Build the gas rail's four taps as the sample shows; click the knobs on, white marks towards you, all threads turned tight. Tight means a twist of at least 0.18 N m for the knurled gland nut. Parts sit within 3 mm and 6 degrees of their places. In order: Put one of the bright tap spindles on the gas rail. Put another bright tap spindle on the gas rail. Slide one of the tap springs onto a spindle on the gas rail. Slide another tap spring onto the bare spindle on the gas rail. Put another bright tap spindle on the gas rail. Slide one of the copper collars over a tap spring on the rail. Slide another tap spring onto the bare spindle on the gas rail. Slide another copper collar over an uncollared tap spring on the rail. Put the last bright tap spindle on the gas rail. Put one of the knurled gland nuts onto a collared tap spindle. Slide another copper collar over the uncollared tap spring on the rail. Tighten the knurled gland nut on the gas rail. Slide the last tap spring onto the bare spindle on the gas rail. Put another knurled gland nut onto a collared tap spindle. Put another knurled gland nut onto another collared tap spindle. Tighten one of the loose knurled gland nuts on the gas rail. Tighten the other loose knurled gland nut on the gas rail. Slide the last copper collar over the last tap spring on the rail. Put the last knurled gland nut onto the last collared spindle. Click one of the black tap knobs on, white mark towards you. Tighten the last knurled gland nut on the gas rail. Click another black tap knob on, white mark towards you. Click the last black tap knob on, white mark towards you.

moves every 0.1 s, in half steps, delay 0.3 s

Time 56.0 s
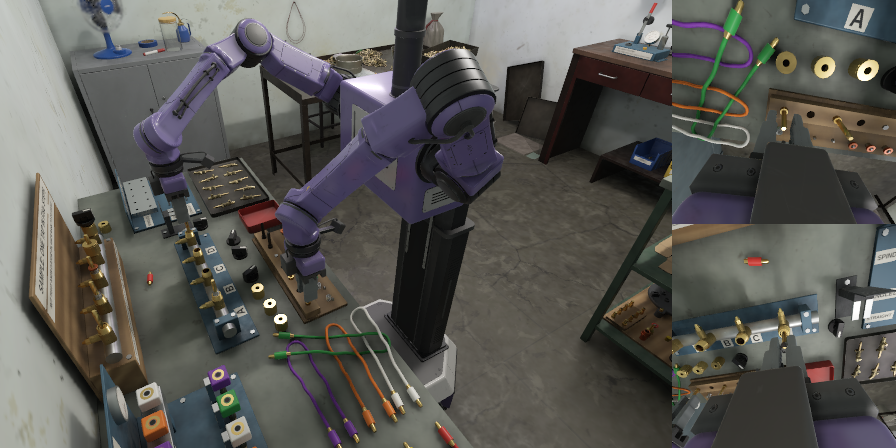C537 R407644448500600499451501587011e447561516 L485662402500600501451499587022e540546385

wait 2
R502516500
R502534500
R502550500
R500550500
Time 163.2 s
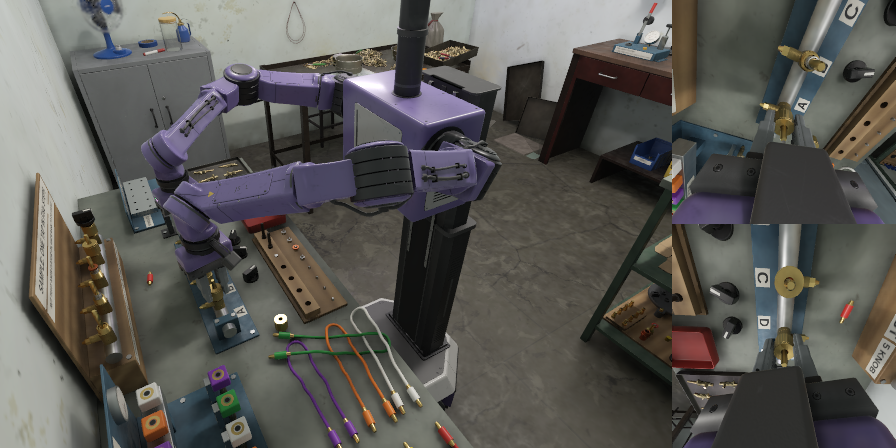C537 R408654448500600500421500439027e436588526 L438654396500600500582500558027e517575381

R502500502502640500500e509470487 L500500502502630500500
R502500502502642500500 L500500502500630500500
R502500502500642500500 L500500502500632500500e501536488
R502500502500640500500 L500500502500632500500
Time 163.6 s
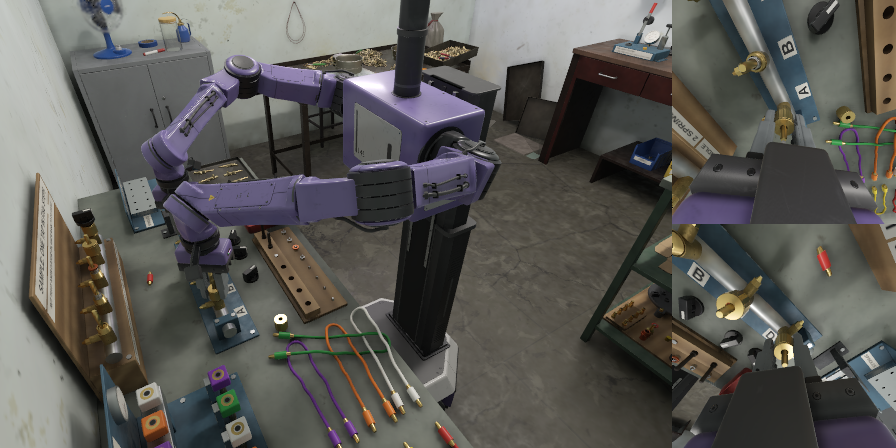C537 R408654448500600500402500517027e437583525 L438654396500600500599500484027e518581377

R502500502500640500500e516464482 L500500502500632500500
R502500500502640500500 L500500502500632500500
R502500500500640500500e518470478 L500500502500628500500e501534488
R502500500500640500500 L500500502500612500500
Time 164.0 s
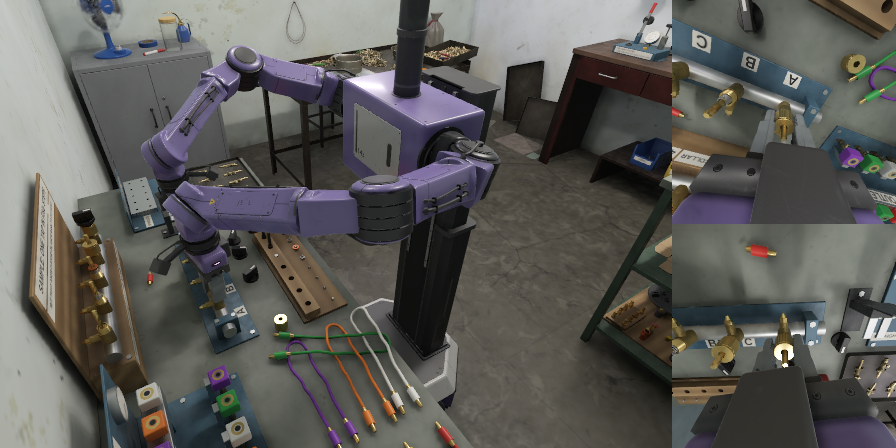C537 R408654448500600500447500585027e440577523 L438654396500600500559500419027e518587375

R502500500500640500500e521470476 L500500502500588500500
R502500500500640500500 L500500502500558500500
R502500500500636500500 L500500502500534500500
R502500500500618500500e521476474
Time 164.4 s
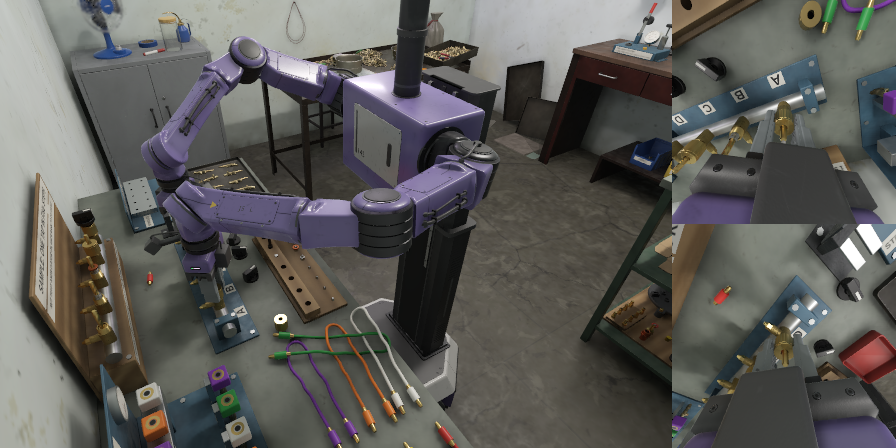C537 R408654448500600500527500596027e443571519 L438654396500600500488500401027e518592374

R502500500500596500500
R500500502500564500500
R500500502500536500500
hold
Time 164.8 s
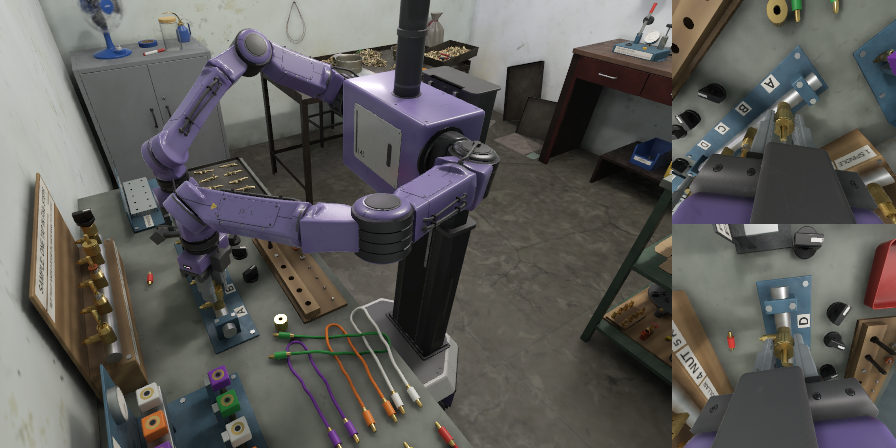C537 R408654448500600500587500550027e447566514 L438654396500600500462500408027e518594374

hold
R500500502500502500500
hold
hold
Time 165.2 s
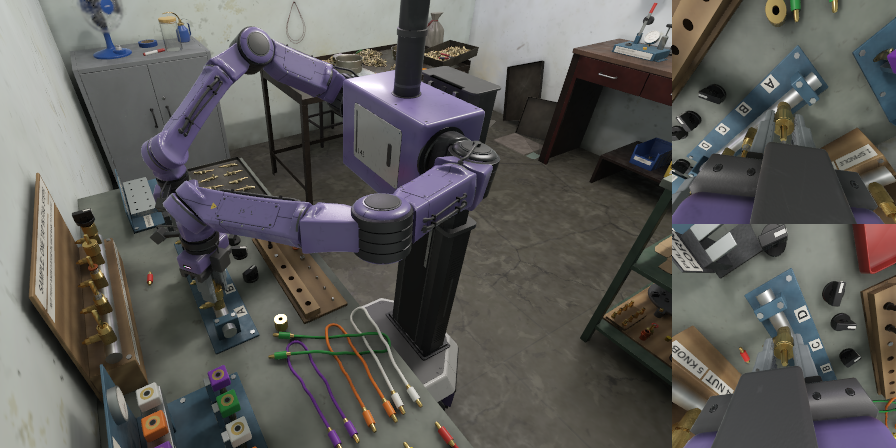C537 R408654448500600500597500523027e448564513 L438654396500600500461500408027e518594374

R500500502500500500512 L500500500500484500510
R500496502 L500500500500464500509
R500482500 L500500500500430500500
R502462500 L500500500500400500500e504478502
R502440498e522468498 L502500500500380500500
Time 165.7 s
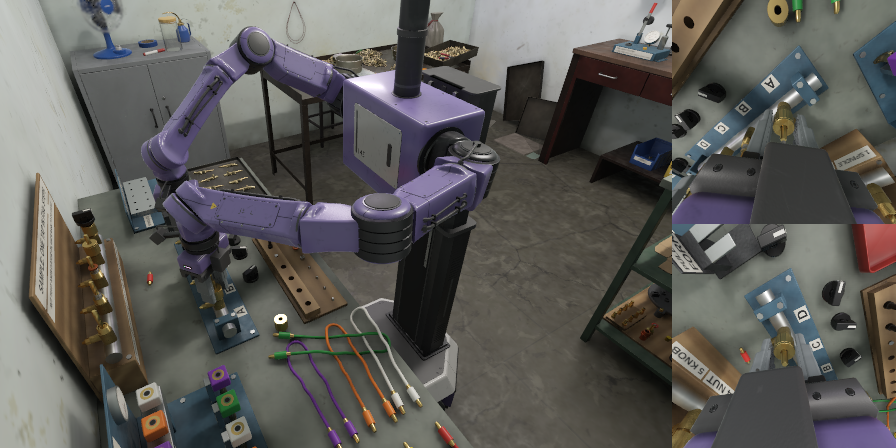C537 R408654448500600500597500522039e448564513 L438654396500600500466500406037e518593374

R508430501500496500491 L502498500500370500500
R540440502500472500500 L502498500500368500500e499470508
R580460504500442500500 L500498500500368500500
R612480507500420500500 L500500500500370500500
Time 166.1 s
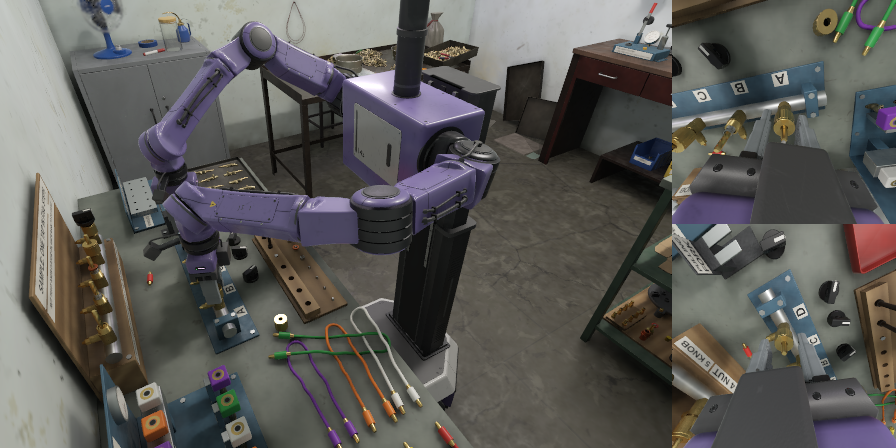C537 R408648448500600500597500522038e450561513 L438655396500600500522500403036e518590374

R628492509500412500500e516464544 L500500500500370500500e497470512
R634502508500410498500e510474539 L502500500500368500500
R636510508500410498500e505484533 L500500500500368500500
R634520508502410498500e502492522 L500500500500368500500
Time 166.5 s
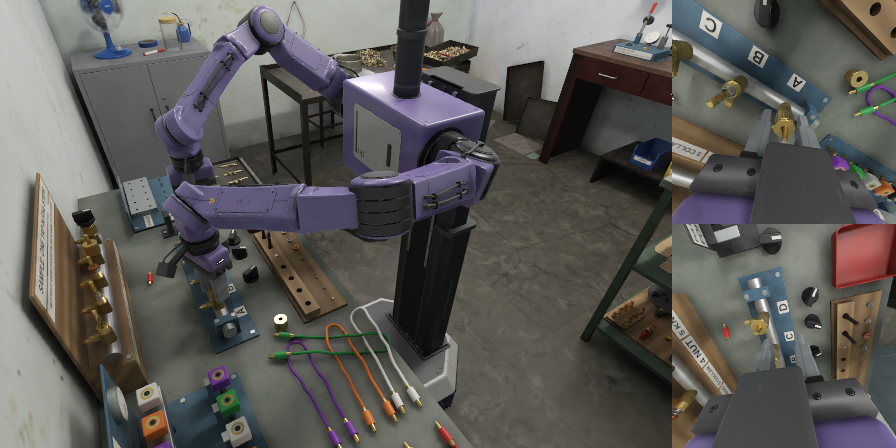C537 R421641449499600500585501553029e455554518 L438654396500600500585500447036e518584376

R632528508500410500500e499500512 L500500500500368500500
R630540507500410498500e494508499 L500498500500368500500
R624550507500410498500e489514487 L500498500500370500500
R614568508500410498500e483526472 L500498500500370500500
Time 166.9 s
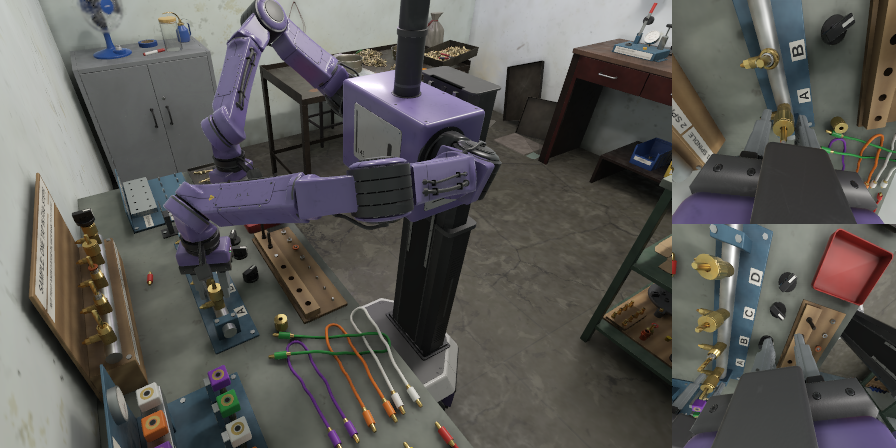C537 R444643450500600500546500589029e456550523 L438655396500600500598500522036e517579378

R598578506500412498500e478536462 L500500500500370500500
R572576505500414498500e474544463 L500500500502368500500
R546562503500422498500e471546473 L500500500502368500500
R524540502500442500500 L500500500500368500500
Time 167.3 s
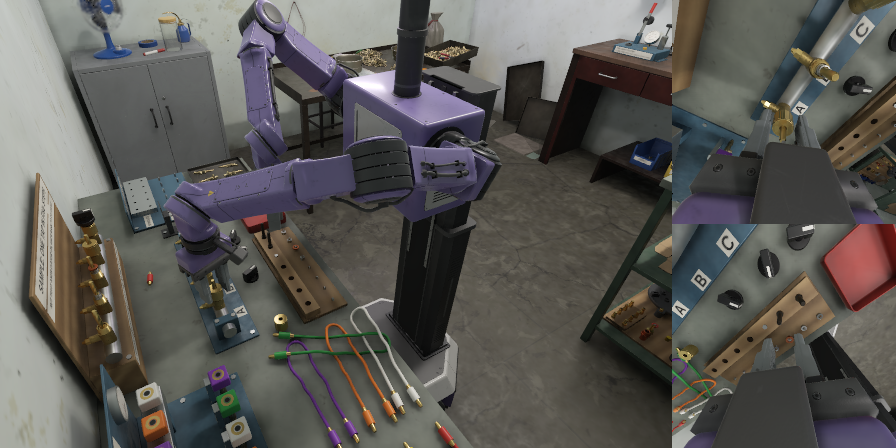C537 R465652451500600500494500600029e455551522 L438654396499600500554500584036e517573382

R510522501498468500500 L500500500500368498500
R504508500498486500500 L500500500500370498500
L500498500500370500500e490476537
L500498500500370500500
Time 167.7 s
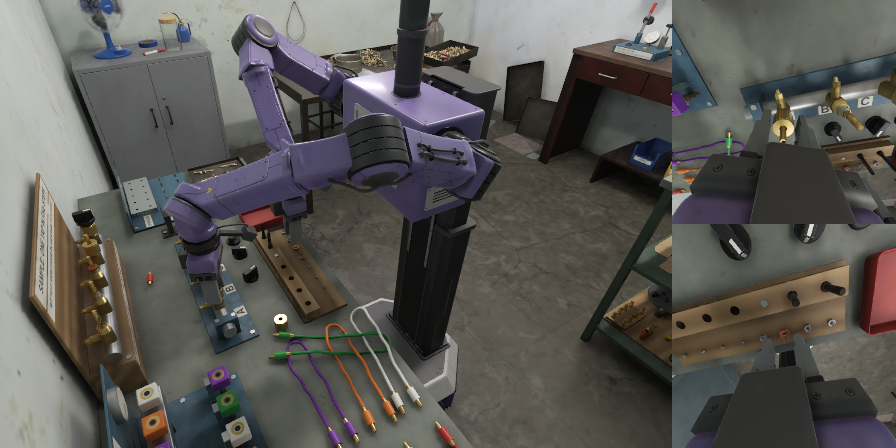C537 R473662452500600501453499588029e451559516 L438655396499600500479500598036e515568387

R500500500 L500500500500372500500
L500500498500388500500
L500500500500410500500
L500498500500442500500
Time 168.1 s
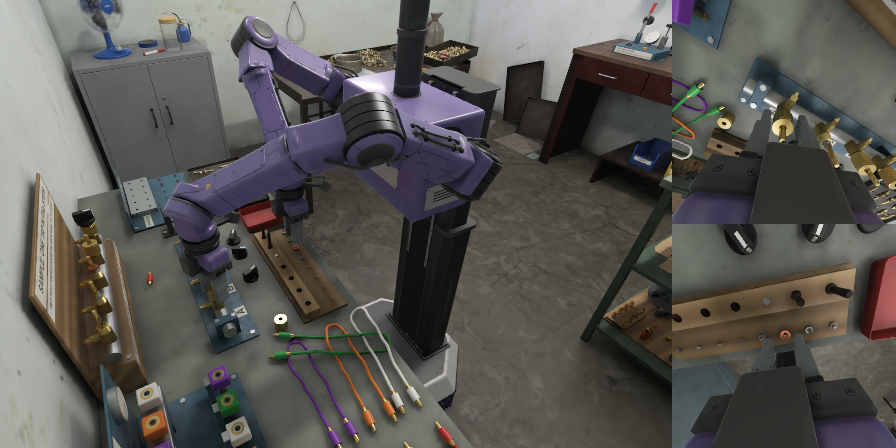C537 R473663452500600500450500587029e450560516 L438654396500600500417500555036e514563394

L500498500500468500500
L500500500500486500500
hold
hold
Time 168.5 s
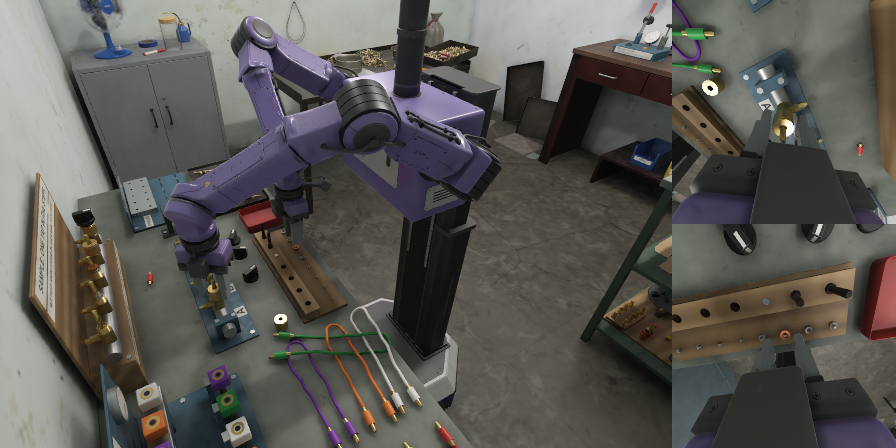C537 R473663452500600500450500587029e450560516 L438654396500600500400500508036e512561400

hold
R502514502 L502500500500516500464e503504486
R502530504 L502500500500536500500
R502542504 L500500500500572500500
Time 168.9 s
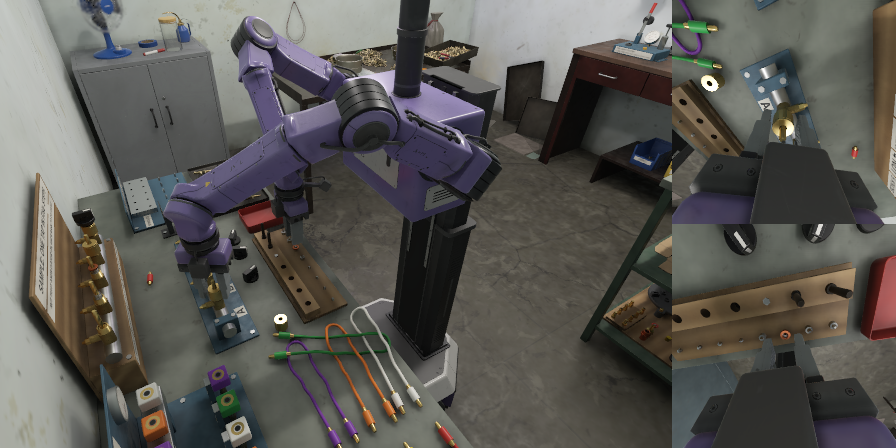C537 R473663452500600500450500587029e450560516 L438654396500600500400500504036e512560401

R502542502 L500500500500602500500
R500534502 L500500500500622500500
R500522500 L500500500500628500500e511526455
R500512500 L500500500500630500500
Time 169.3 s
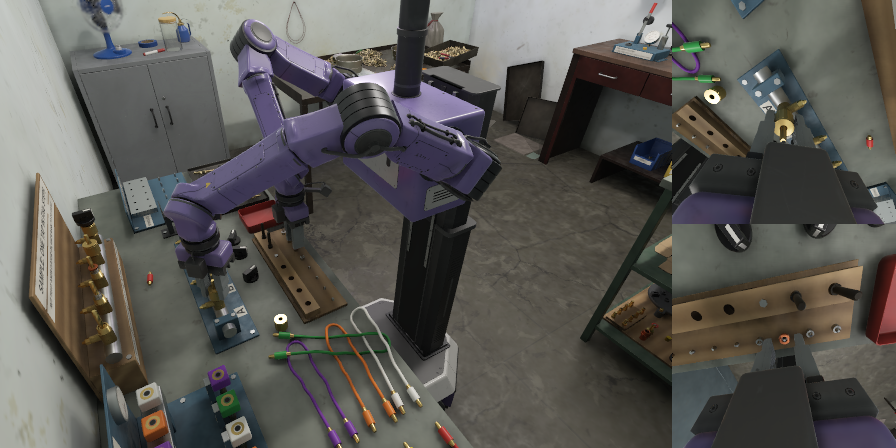C537 R473668452500600500450500587029e450561515 L438654396500600500405500530027e513561399

R500504500500500500470 L500500500502630500500
L500500500502632500500
L500500502502632500500e510532463
L500500502500632500500
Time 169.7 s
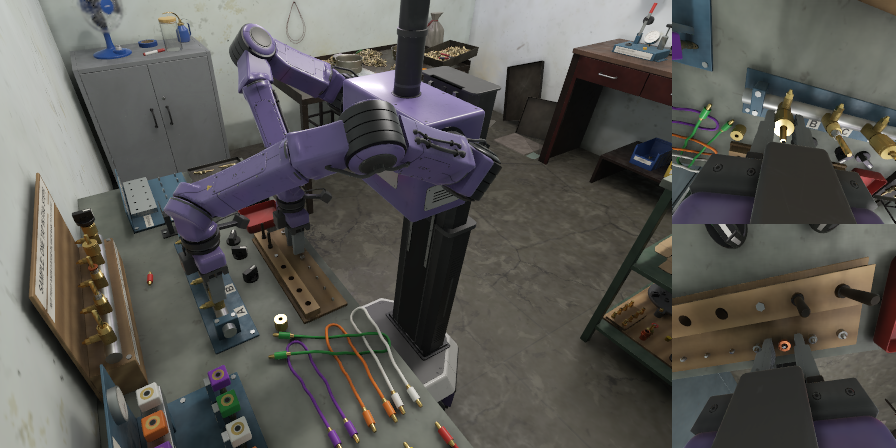C537 R473672452500600500450500587027e449563512 L438654396500600500451500587027e514565392

L498500502500630500500
L498500502500630500500e507536469
L500500502500632500500
L500500502502632500500
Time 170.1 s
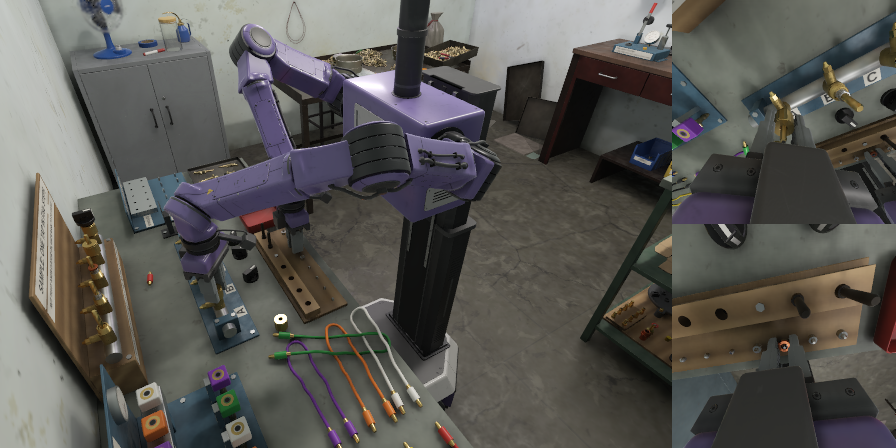C537 R473672452500600500450500587016e449563512 L438654396500600500527500596027e516570386

L500500502502632500500
L500500502500632500500e506536479
L500500502500630500500
L500500502500630500500
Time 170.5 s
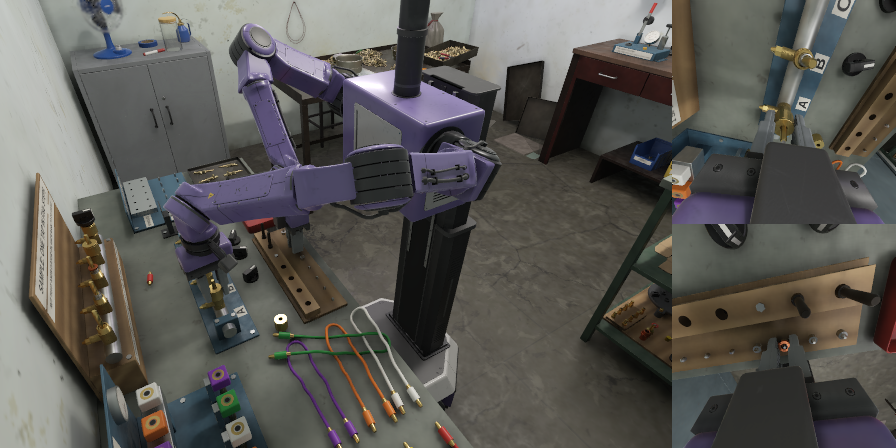C537 R473672452500600500450500587016e449563512 L438655396500600500587500550027e517575381

L500500502500632500500e506536483
L500500502500632500500
L500500502500632500500
L500500502500632500500e503534488
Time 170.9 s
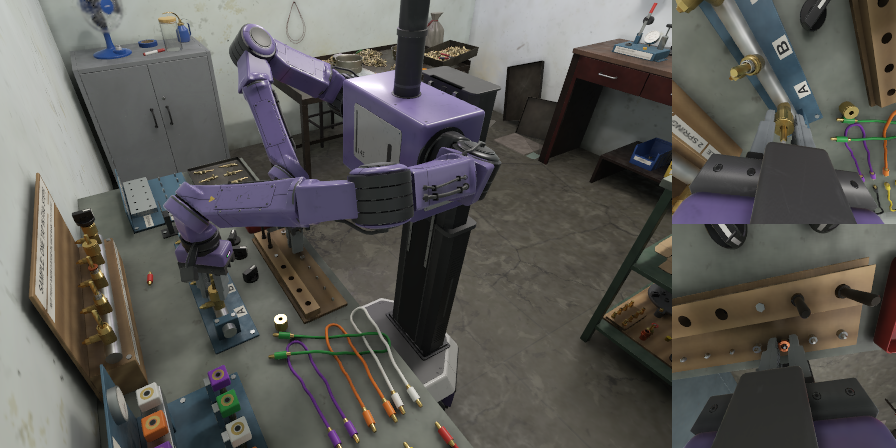C537 R473672452500600500450500587016e449563512 L438655396500600500597500475027e518581377

L500500502500632500500
L500500502500632500500
L500500502500628500500e503534492
L500500502500612500500
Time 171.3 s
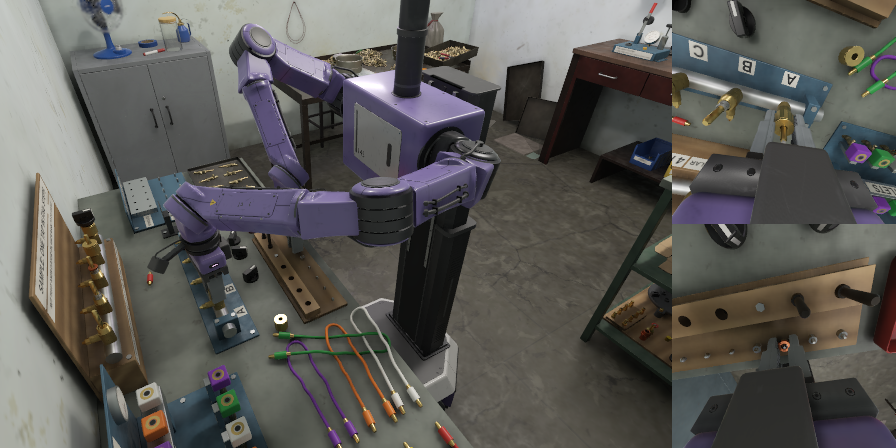C537 R473672452500600500450500587016e449563512 L438655396500600500551500414027e518587375

L500500502500592500500
L500500502500562500500
L502500500500536500500
hold
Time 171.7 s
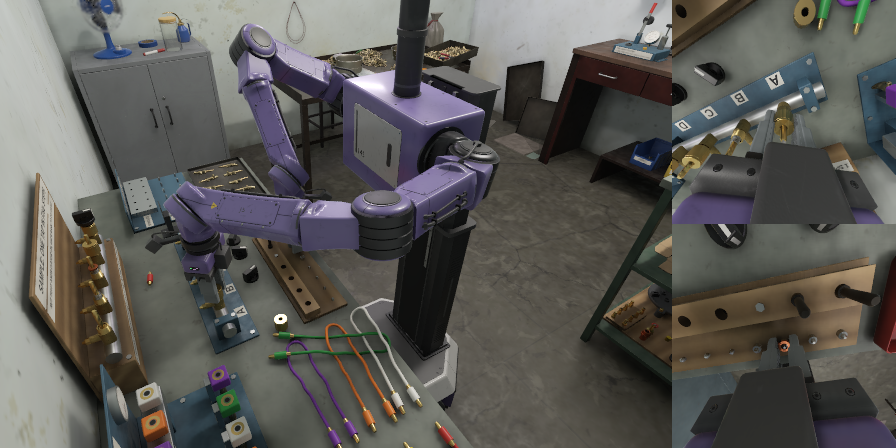C537 R473672452500600500450500587016e449563512 L438655396500600500482500402028e518592374

hold
hold
hold
L500500500500504500515
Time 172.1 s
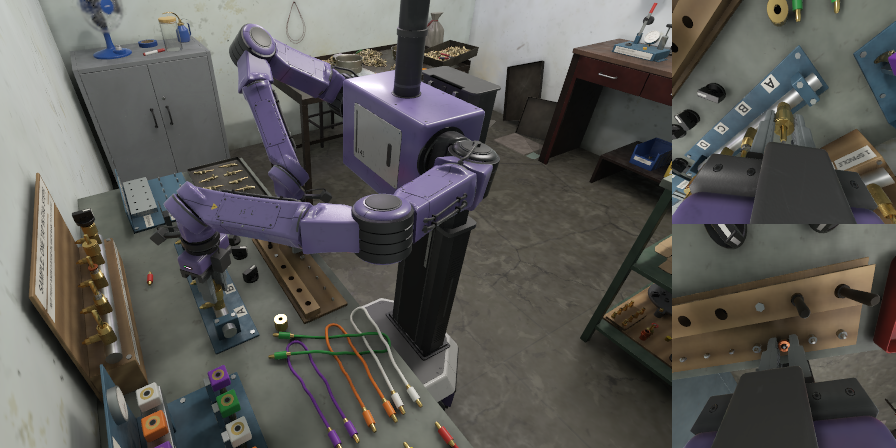C537 R473672452500600500450500587016e449563512 L438655396499600500463500407027e519594373

hold
hold
hold
L500490502500500500500
L500472502
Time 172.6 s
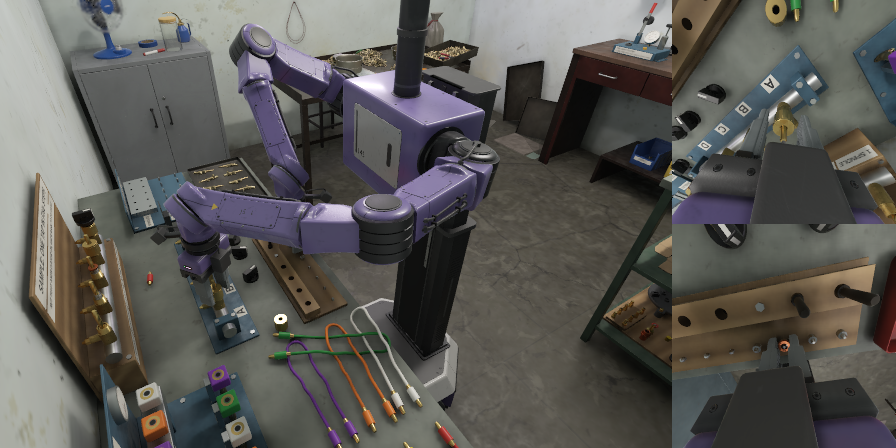C537 R473672452500600500450500587016e449563512 L438655396499600500461500408042e519594373

R500492500 L500450500
R500478500e499494512 L502432500
R494452495e500486524 L504432498500478500500e504468502
R483426486e503478532 L510448499500440500500e508464501
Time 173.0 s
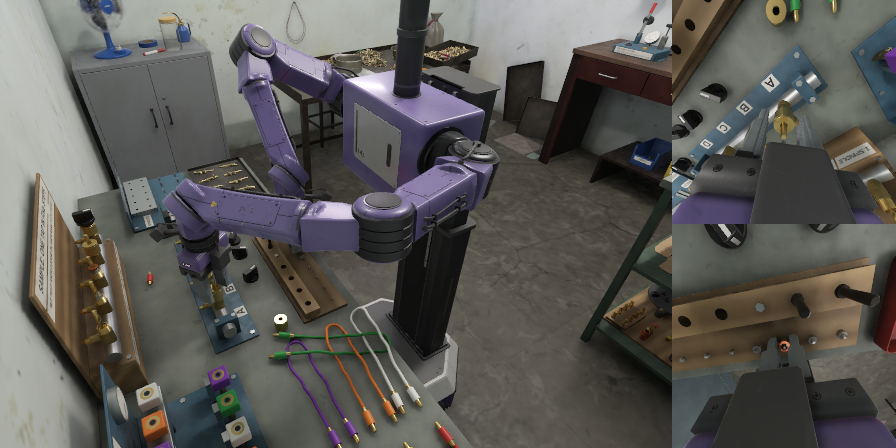C537 R473672452500600500450500587016e449563512 L438652396499600500461500408042e519593374

R467408470e507476533 L516468498500406500500e514462497
R450402457e506482523 L524482496500388498500e521460494
R434408443e503492506 L533490495502382498500e527460491
R422418434e501502488 L537496494502378500500e533460487
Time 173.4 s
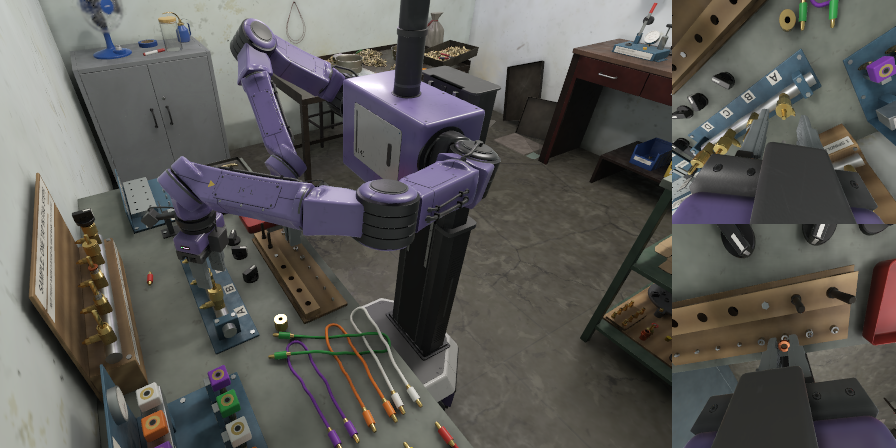C537 R472663451500600500450500587016e449561516 L439642396499600500480500402042e520587374

R415432425e501512472 L541502494500378500500e535462488
R411442423e500520460 L543506492500378500500e535464490
R408452418e501528448 L543510494500380498500e535464492
R404460418e504534438 L543512494502380498500e533464493
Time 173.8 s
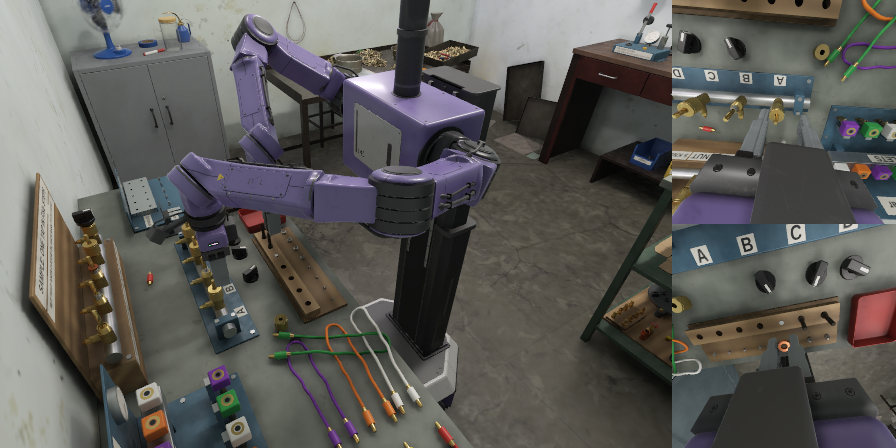C537 R460648441501600500450500587016e450559518 L444640395499600500548501412042e524580372

R402470418e507542428 L541516494502380498500e530466497
R402478416e512552421 L539518494500380500500e530466499
R415486425e516556421 L539520494500380500500e528468501
R434494441e517550433 L539522494500380498500e526468505
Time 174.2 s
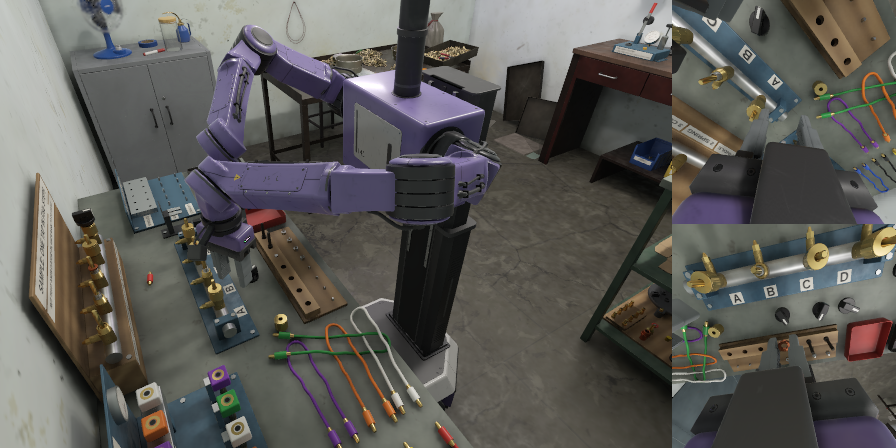C537 R444639427501600501450500587016e450563510 L451642394499600500594501465042e530574370

R456498461e515538453 L537524494500378498500e521468506
R474500479 L535524496500378498500e517468510
R487500489 L534526498500380500500e515468512
L532530497500380500500e512468515
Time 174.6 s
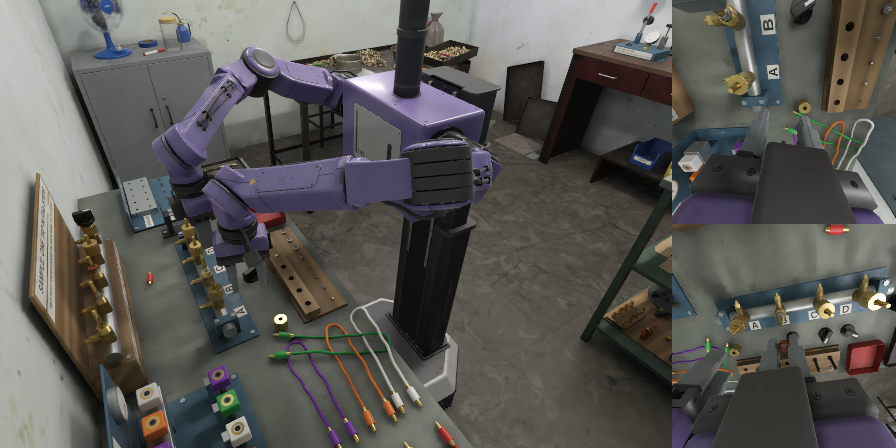C537 R430637415501600500450500587016e453572497 L458646393499600500594500535042e535568370

L530532497500380500500e506468519
L529534495502380500500
L524534496502380500500
L522534496500380498500e489468531
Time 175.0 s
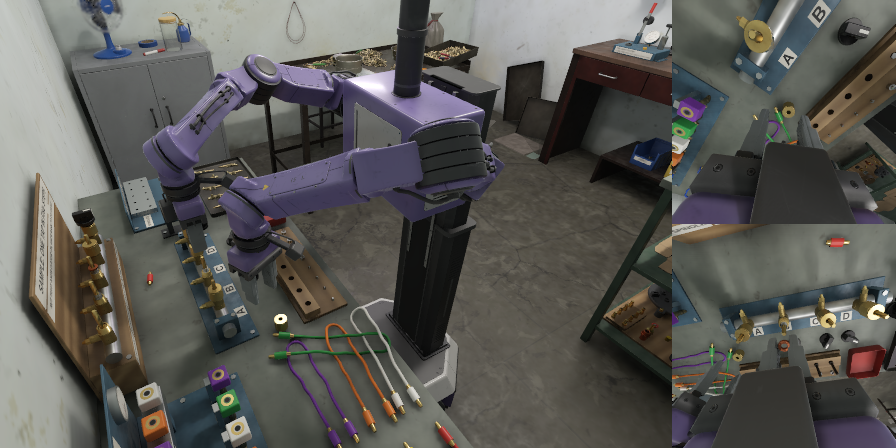C537 R428637413500600500450500587016e454575493 L463650392499600500547500588042e538563372

L518532498500380498500e482470536
L516530500500380498500e480472540
L512526499500380500500e477470544
L508522499500380500500e475472548
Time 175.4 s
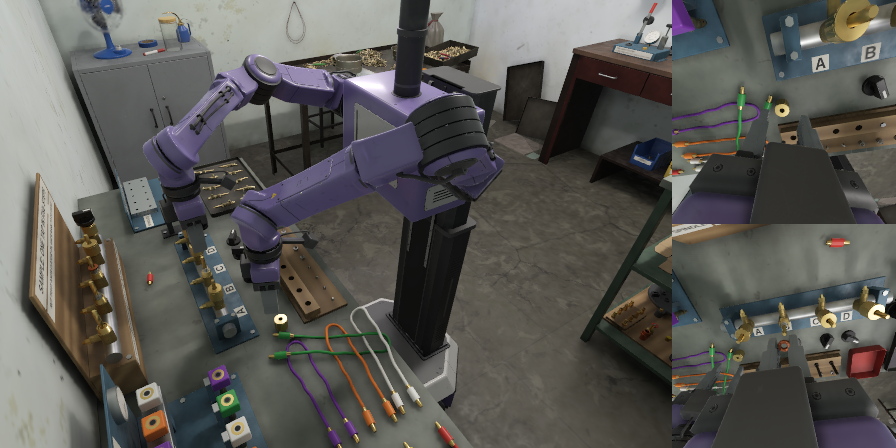C537 R428637413500600500450500587016e454575493 L468656391500600500478500598042e538557377

L506518499500382500500e473474549
L504514498500388500500e475478550
L502508498500408500500e480482540
L500506500500438500500e485488527
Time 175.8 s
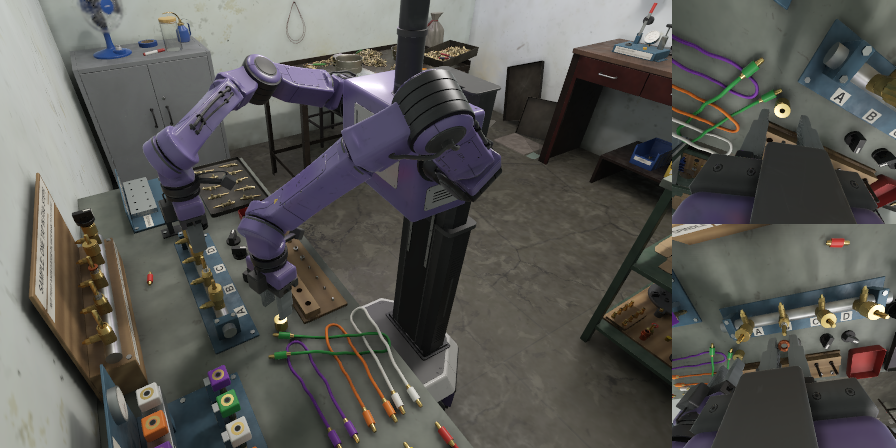C537 R428637413500600500450500587016e454575493 L470661391500600500419500559042e534552384

L500502500500468500500
hold
hold
hold
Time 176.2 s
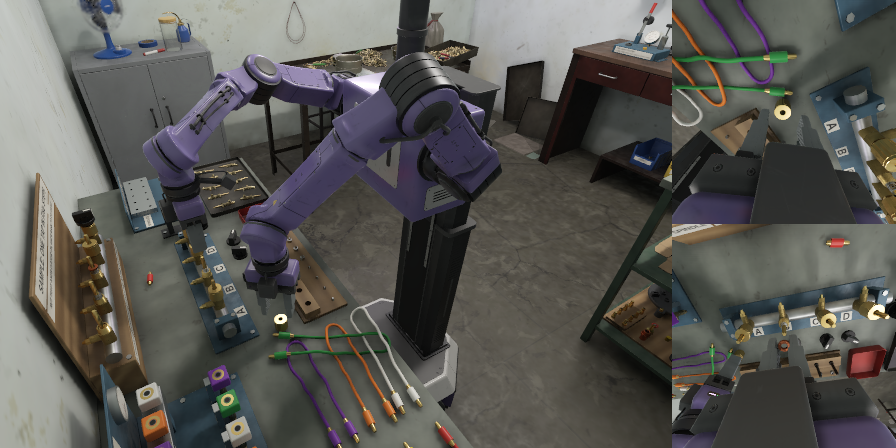C537 R428637413500600500450500587016e454575493 L470663391500600500401500512042e530549391

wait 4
R500516502 L502518504
R500532502 L503534506
R500540502 L503548506
R500538500 L502548502
R500530500 L500538500
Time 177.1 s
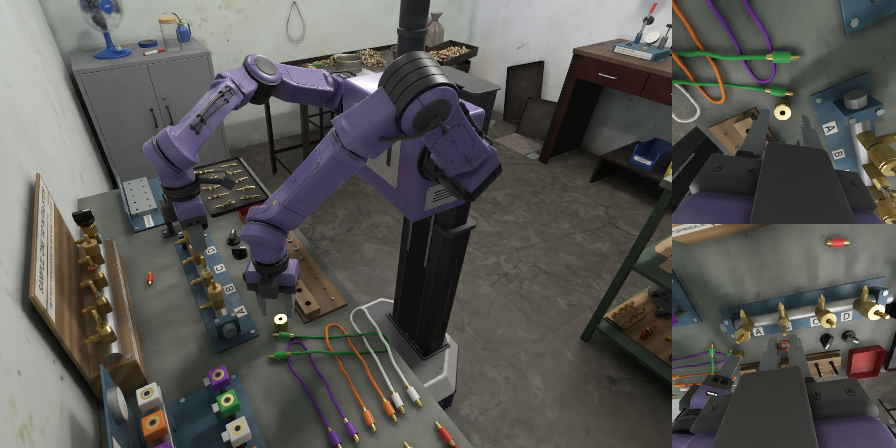C537 R428637413500600500450500587016e454575493 L470663391500600500400500510042e530549392

R502524500 L502526500
hold
hold
L500502500
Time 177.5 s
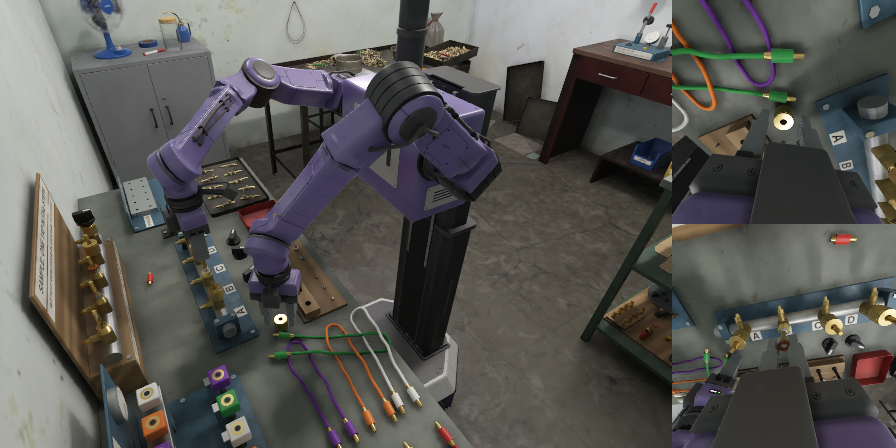C537 R428644413500600500450500587016e453577493 L470671392500600500400500510042e525552392

L500500500500500500460
R500500500 L500500500500500500460
L500500500500500500470
hold
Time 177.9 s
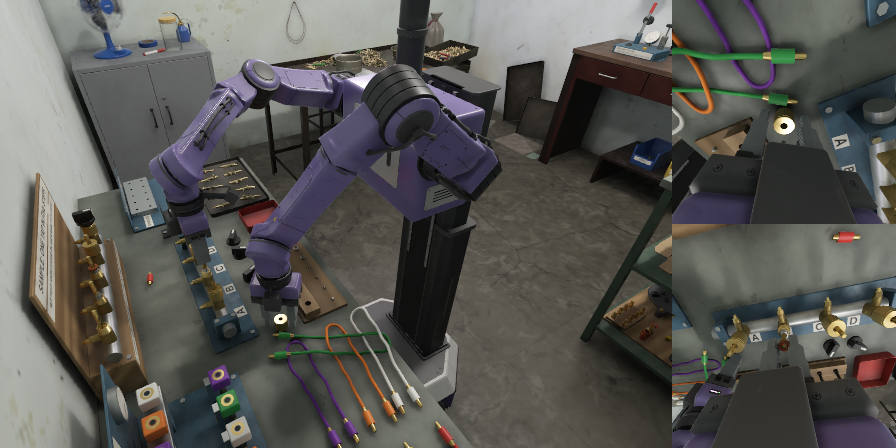C537 R428645413500600500450500587016e453578493 L471673392500600500400500510042e524553392

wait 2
R500512500
R500522500
R500532500
R500532500
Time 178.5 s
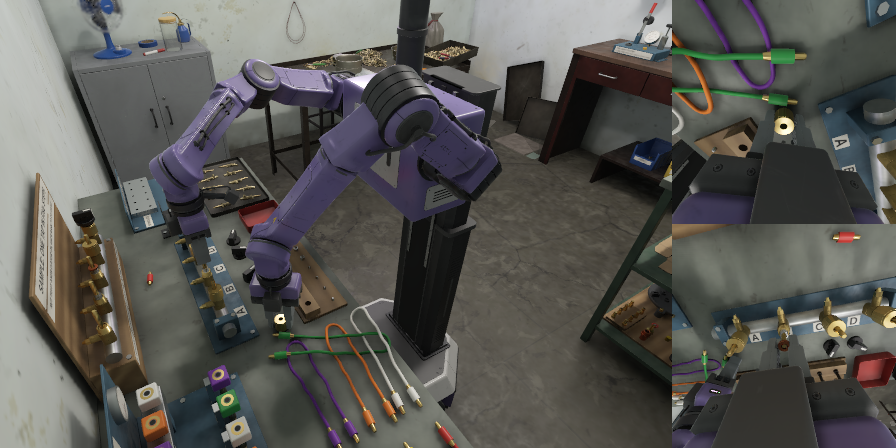C537 R428645413500600500450500587016e453578493 L471673392500600500400500510027e524553392

R500528500
R500520502
hold
R500504500500500500514 L500498500
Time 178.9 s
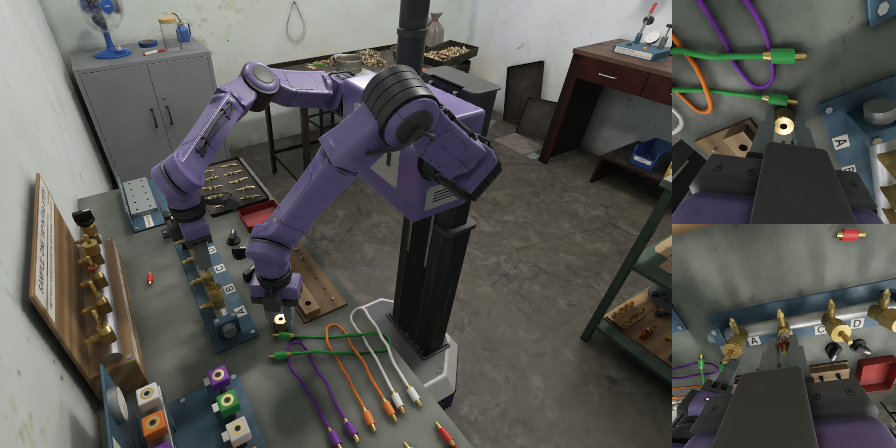C537 R428650413500600500450500587016e453580492 L471673392500600500400500510027e524553392

R500502500 L500486500
R500498500 L498470500
R500484500e498498504 L494442503500508500500e530476499
R502466502e499492506 L485418509500516500500e540472498
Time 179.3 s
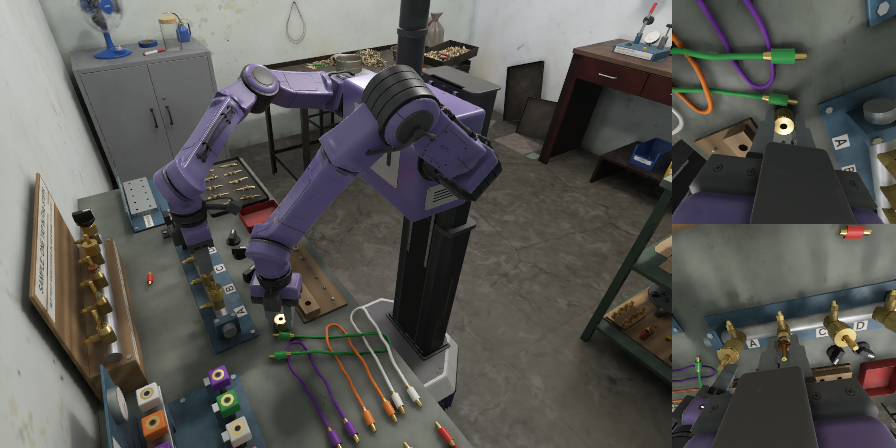C537 R428652414500600500450500587030e452581492 L471673392500600500400500510027e524553392

R500450502 L472398515500522500500e540470502
R501440506500498500500 L460394522500524500500e529476507
R501436526500484500500 L445398528500524500500e511484513
R501438552500468500500 L432406535500526500500e492494517
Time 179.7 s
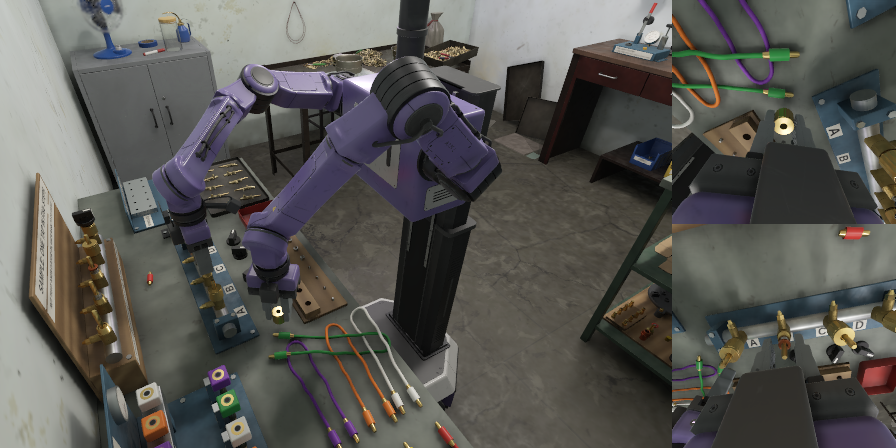C537 R428650413500600500450500587030e452580492 L469665392500600500401500513027e528550392

R499454584500456500500 L419418542500526500500e474506521
R501474605500452500500 L411430547500526500500e457516526
R502498617500452500500 L402446550500524500500e443526528
R502516617500450498500 L398458552500524500500e432536533
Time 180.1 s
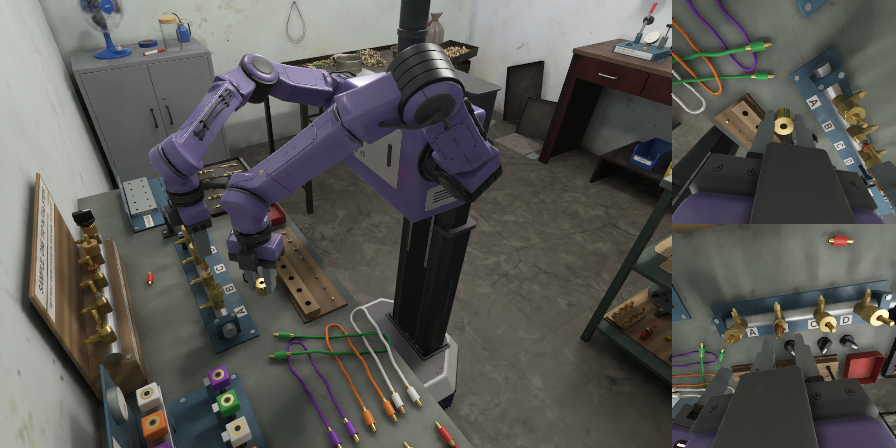C537 R428640417500600500444500583030e451574497 L461647396500600500404499527027e531546394

R502532613502450498500 L396470554500524500500
R503548609502450498500 L400480552500526502500
R503562603502450500500e474532598 L419490542500524502500
R504572595502450500500e477544590 L441498530500522502500
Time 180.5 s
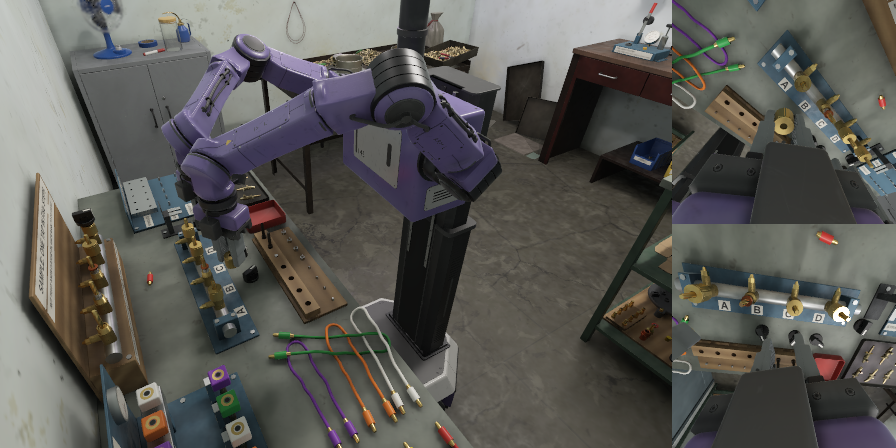C537 R428638435500600499423500564030e444569517 L445637404500600500409500542027e523550399

R504582581502452500500 L466502517500516502500
R503586565502452498500 L481502510
R501576544500454498500
R501556528500458500500
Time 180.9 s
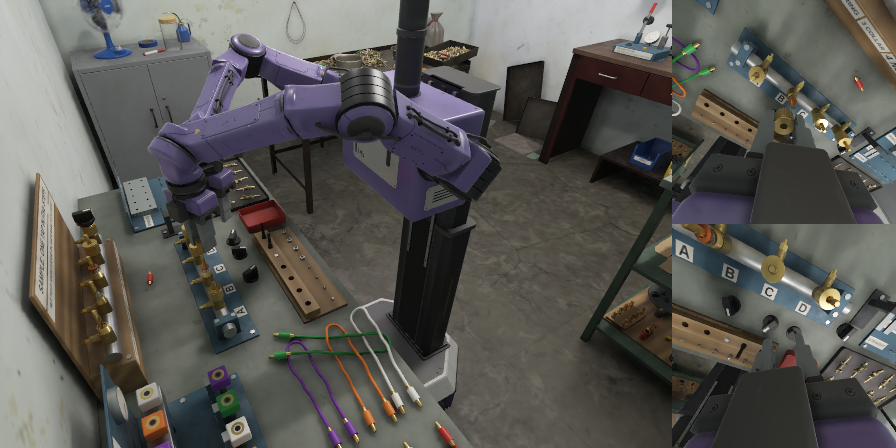C537 R429647453500600500408500538030e440573534 L430634412500600500416500554027e511559405

R501534514500470500500
R501518506500480500500
R502508502
hold
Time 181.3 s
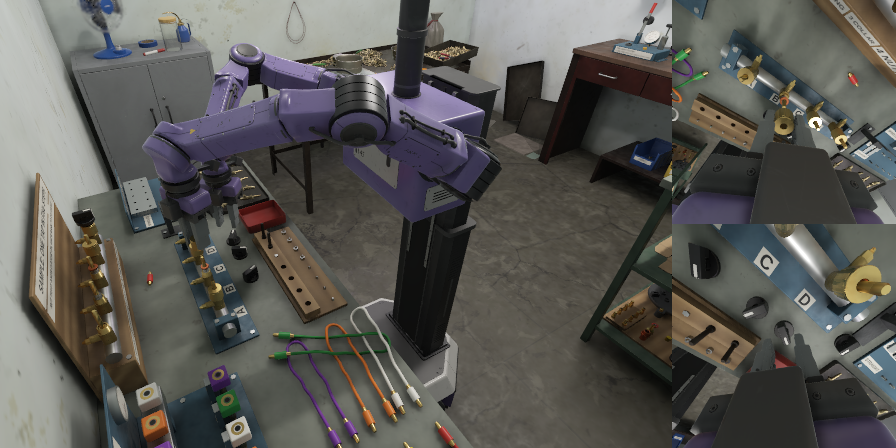C537 R429660462500600500401500512030e437581542 L428634413500600500418500558027e510561406

hold
hold
hold
hold
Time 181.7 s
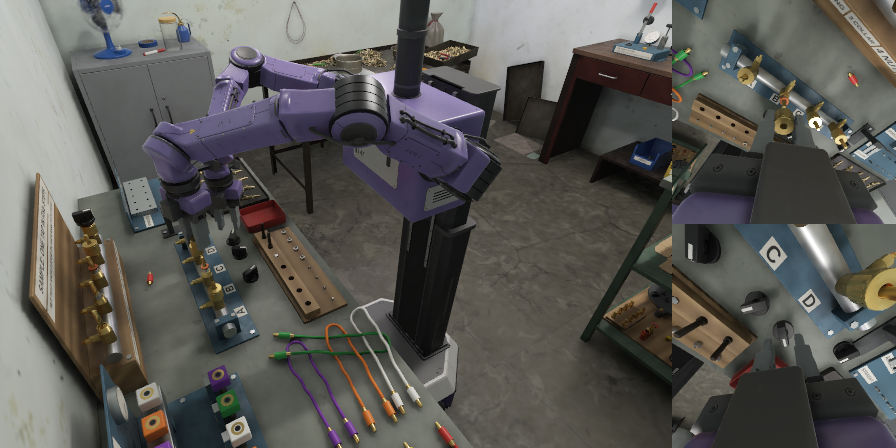C537 R429663463500600500400500503030e437582543 L428635413500600500418500557027e510561406

hold
R502518502500498500500e496514500 L500512500
R504536502500494500500e494522497 L500526500
R504550502e493530493 L500542500
R502550502 L500548500
R502540500 L500550500500502500500
R502526500 L500546500
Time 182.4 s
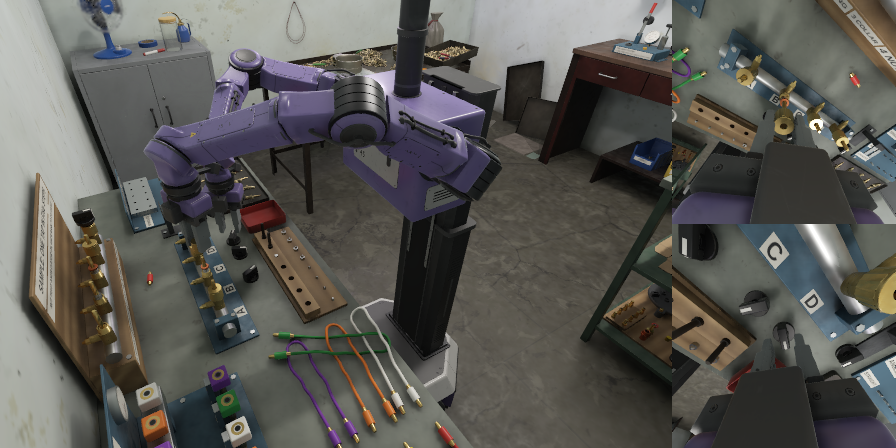C537 R429666463500600500400500501030e437584543 L428637413500600500418500557027e509561406

R500514500 L500538500
L502528500
hold
hold
